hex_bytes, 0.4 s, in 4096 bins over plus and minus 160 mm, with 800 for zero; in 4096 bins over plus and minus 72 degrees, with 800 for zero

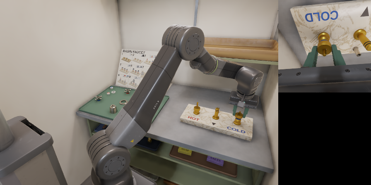R 465 523 708, 12 97 21, -86 0 51, 33. Camera 609, -3 47 88, 100 6 0

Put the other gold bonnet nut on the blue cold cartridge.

816807881800800800C47
